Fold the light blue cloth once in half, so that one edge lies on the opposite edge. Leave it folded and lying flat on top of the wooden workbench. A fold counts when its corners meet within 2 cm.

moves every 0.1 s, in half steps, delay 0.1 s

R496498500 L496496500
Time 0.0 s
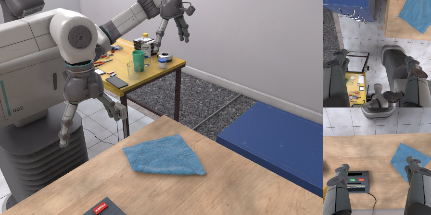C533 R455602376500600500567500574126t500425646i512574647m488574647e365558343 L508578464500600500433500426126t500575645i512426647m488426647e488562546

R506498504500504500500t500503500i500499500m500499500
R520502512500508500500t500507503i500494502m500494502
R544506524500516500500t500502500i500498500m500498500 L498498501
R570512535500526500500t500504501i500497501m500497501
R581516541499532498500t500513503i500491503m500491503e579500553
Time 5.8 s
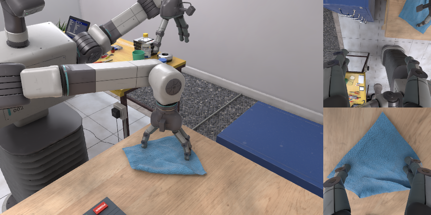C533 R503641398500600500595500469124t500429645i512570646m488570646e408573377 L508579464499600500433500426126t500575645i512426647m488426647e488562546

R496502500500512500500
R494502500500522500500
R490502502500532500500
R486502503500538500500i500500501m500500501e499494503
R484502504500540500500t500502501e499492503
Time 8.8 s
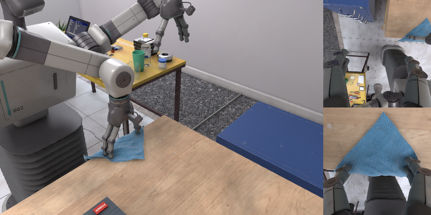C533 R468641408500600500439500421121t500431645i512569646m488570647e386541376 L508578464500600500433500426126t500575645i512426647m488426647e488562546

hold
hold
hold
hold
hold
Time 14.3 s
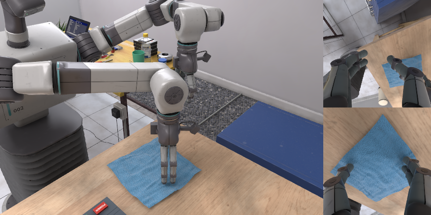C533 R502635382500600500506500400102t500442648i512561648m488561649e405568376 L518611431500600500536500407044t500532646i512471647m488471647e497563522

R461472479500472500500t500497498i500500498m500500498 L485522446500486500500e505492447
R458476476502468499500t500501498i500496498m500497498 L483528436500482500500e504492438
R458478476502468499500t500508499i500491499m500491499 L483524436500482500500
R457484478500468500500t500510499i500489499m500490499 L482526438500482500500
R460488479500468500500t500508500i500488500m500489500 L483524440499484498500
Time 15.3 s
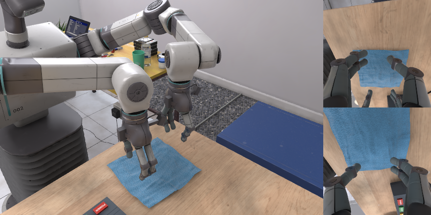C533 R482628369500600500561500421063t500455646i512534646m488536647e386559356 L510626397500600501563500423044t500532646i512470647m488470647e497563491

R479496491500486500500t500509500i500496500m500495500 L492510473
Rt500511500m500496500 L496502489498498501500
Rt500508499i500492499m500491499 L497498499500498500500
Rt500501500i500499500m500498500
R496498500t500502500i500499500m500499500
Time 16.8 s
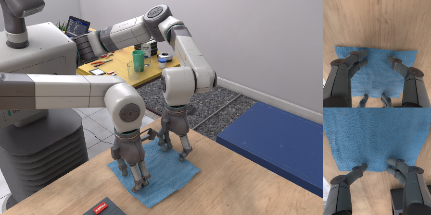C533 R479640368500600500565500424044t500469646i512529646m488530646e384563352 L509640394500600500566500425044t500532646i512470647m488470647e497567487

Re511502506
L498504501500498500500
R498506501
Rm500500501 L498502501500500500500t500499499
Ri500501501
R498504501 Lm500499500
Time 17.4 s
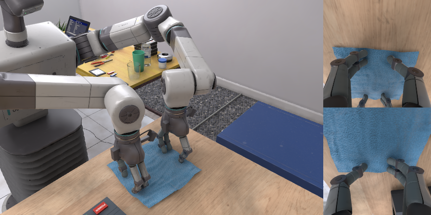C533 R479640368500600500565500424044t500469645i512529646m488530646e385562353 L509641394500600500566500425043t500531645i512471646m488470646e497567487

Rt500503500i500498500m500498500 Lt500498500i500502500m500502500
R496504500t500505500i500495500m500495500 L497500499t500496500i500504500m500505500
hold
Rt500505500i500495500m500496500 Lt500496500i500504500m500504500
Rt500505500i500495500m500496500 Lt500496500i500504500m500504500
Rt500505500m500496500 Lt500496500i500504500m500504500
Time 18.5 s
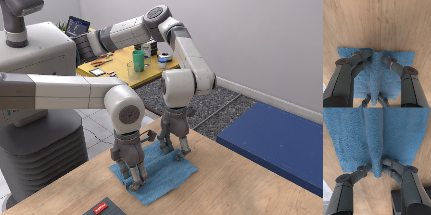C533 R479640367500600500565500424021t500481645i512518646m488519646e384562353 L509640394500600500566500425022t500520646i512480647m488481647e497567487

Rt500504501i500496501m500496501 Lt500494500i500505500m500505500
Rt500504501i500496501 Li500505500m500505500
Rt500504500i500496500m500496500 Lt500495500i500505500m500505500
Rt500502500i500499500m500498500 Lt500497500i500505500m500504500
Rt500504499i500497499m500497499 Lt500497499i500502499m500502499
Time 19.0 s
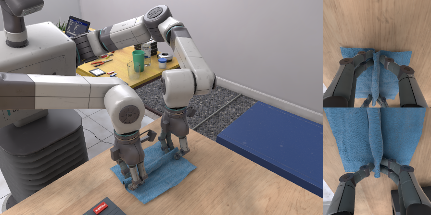C533 R479640367500600500565500424010t500486645i512513647m488514646e384562353 L509641394500600500566500425007t500512645i512488646m488488647e497567487

Rt500506497i500495498m500495498 Lt500493497i500504498m500505498
Rt500507497i500494498m500495498 Lt500493497i500504498m500505498
hold
R496498501 L496496501t500497499
R496496501 L496494501
R496494501m500499500 L498492501t500499500i500501500
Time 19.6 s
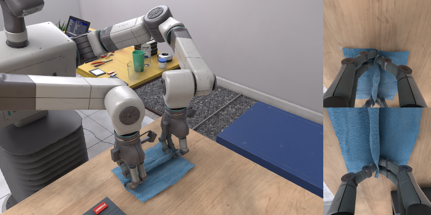C533 R479641367500600500565500424000t500493642i512507644m488509644e384562353 L509641394500600500566500425000t500506643i512492644m488492645e497567487

Rt500501500 L498492501m500501500
R496494500i500499500 Li500500501
Rm500499500 Lt500500501m500500501
Rt500502500 Lt500501501i500499501
R498498501i500498500
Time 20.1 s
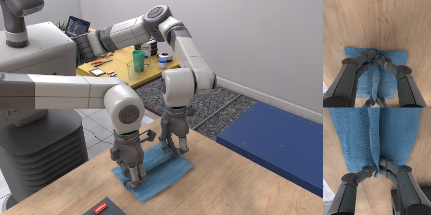C533 R479640367500600500565500424000t500494643i512507645m488508645e384562353 L509640394500600500566500425000t500507644i512491646m488492646e497567487

Rm500498500
hold
R498498501t500501500i500499500m500499500 Lt500501500m500499500
Rt500499501m500500501 Lt500501501
R498500501i500501501m500501501 Lt500501501i500499501
Rt500498501 Lt500501501
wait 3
R498496501 L497496499t500499499i500501499m500501500
R498494501t500501500i500499500m500499500 L497492499t500497499i500502499m500502500
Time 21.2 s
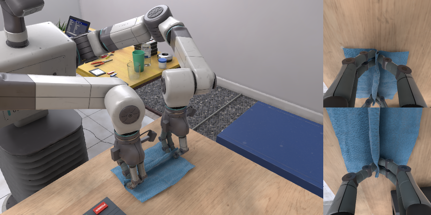C533 R479640367500600500565500424000t500491645i512507646m488508646e384562353 L509640394500600500566500425001t500508645i512490647m488491646e497567487

R498482501 L496482501i500502499
R496468500 L496468501
R496456500t500501500 L496456501500502500500
R497450499m500499500 L498450501i500502500m500501500
R500444496t500501500i500499500 L500446496
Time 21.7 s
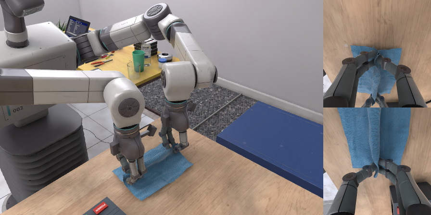C533 R479632367500600500565500424000t500492645i512507646m488508646e383560353 L509632394500600500566500425000t500506645i512492646m488492646e496564487

R504444494e508490514 L503444492
R507450491t500502500e516492517 L505448491t500498499m500502499
R505458491t500502499 L507458491
R502472495i500498499 L504472494
Rm500498499
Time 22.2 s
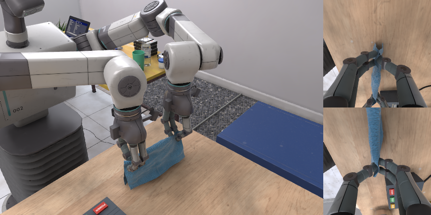C533 R481620365500600500565500424000t500493645i512507646m488507646e384557356 L511620391500600500566500425000t500506645i512492646m488493646e494561485

hold
Rm500498500
hold
R493500505497500499500 L493500505497500497500
R484506515491500495500 L484504515493500492500
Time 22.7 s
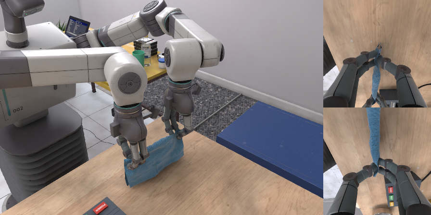C533 R481621365500600500566500424000t500493645i512506646m488507646e384557356 L510620392501600499566499425000t500506645i512492646m488493646e494561486

R475510525487500490500 L476508527489500489500
R468512534483500485500 L469514536484500487500e508492557
R465518537480500482500 L466518539481500484500e505490567
R465520536480500482500e472470505 L465520537480500482500
R468522534480500482500e476470510 L468522534480500482500
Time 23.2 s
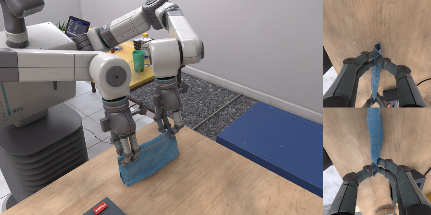C533 R473625374514598483564479426000t500493645i512506646m488507646e374549355 L503625400514598484564479426000t500506645i512492646m488493646e496558504

R471524531479500480500e482472514 L471524531478500483500
R472526528479500480500e489480511 L473526530477500481500e508522553
R471530529477500479500e497494503 L471530529476500477500e514534551
R474530526474500478500e507508497 L474528527477500479500e513538544
R475528523477500479500e515518494 L477528524477500479500e508534538
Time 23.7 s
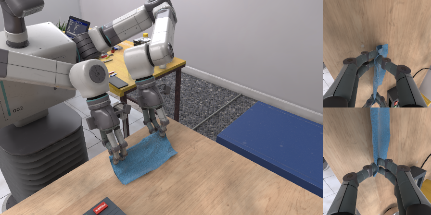C533 R467632381530589465558454433000t500493645i512506646m488507646e371544357 L497632407530589465558454433000t500506645i512492646m488493646e498564519

R478526521479500480500e520518496 L478526521479500480500
R483520517483500483500e521510505 L481520516483500485500
R486512514487500488500 L485510512487500490500
R491506506
L498500501499500498500
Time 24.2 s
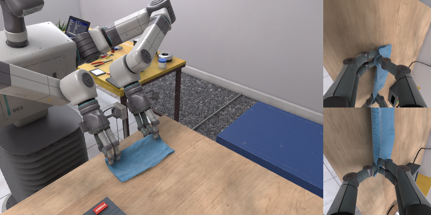C533 R463638385542577451550436442000t500493644i512506646m488507646e375546359 L493638411542577452551436442000t500506645i512492646m488493646e498567525

R497498499
hold
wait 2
R497496499
hold
R497496499
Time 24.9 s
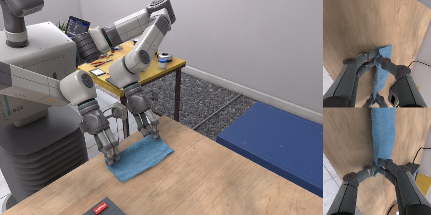C533 R463638385542577451550436442000t500493644i512506646m488507646e375546358 L493638411542577452550436442000t500506645i512492646m488493646e498567525

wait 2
Rm500499499
Rt500498500i500502500m500502499 Lt500502500i500498500m500499500
Rt500491501i500509501m500508500 Lt500509501i500492501m500492501
Rt500487501i500513501m500513501 Lt500514501i500488501m500488501
Rt500488501i500512501 Lt500513500m500489500
Lt500508500i500494500m500493500
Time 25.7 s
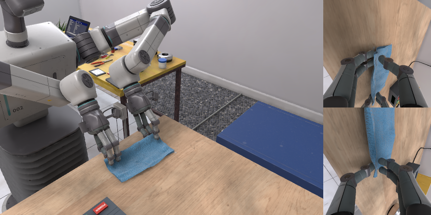C533 R463638385542577451550436442015t500483645i512515647m488516647e375546358 L493638411542577452550436442015t500516645i512484647m488485647e498567525

Rm500503500
hold
R496498501t500496501 L496496501
R490494508503500503500 L490492508503500501500
R483488516507500506500t500495501 L484486515507500506500
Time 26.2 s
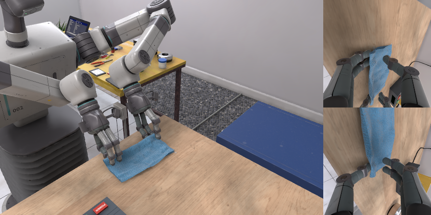C533 R462637386540578453551438441025t500479646i512520647m488520647e375545358 L492638413541578453551437441025t500522645i512480647m488480647e498567526

R478480520510500509500 L478480521510500509500
R477474524515500511500t500499500 L477472522513500512500
R481464518519500514500t500501500 L481462518519500514500
R487452511520500518500t500502500e476496488 L487454511522500517500
R490440508523500521500e478498489 L490442508523500521500
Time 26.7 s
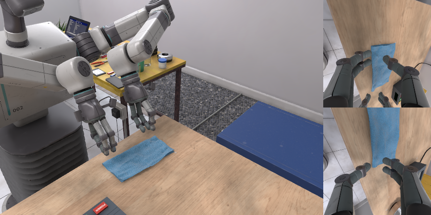C533 R458630391531588464558453433026t500477646i512520647m488520647e369544356 L488630417531588465558453433025t500522645i512480647m488480647e497565527

R491434506523500521500e484504487 L492434507523500521500
R493438505520500518500e492506490 L493438505522500517500
R493450505517500515500e500506494 L493450503517500515500
R494470502511500511500 L494470502510500509500
R498488501 L498486501
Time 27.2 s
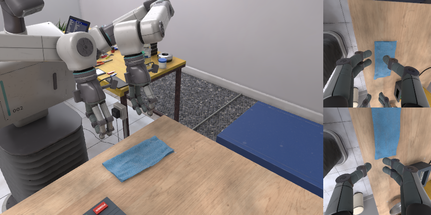C533 R457617393517597480563474427025t500478646i512520647m488520647e366544354 L487617419517597480563474427025t500522645i512480647m488480647e496560523

hold
hold
hold
hold
hold
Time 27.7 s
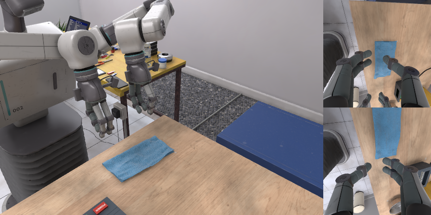C533 R457617393516597480564474427025t500478646i512520647m488520647e366545354 L487617419517597480563474427025t500522645i512480647m488480647e496560523

hold
hold
hold
hold
hold
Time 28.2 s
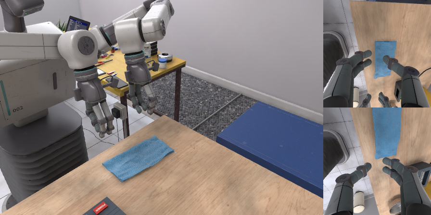C533 R457617393516597480563474427025t500478646i512520647m488520647e366545354 L487617419517597480563474427025t500522645i512480647m488480647e496560523

done
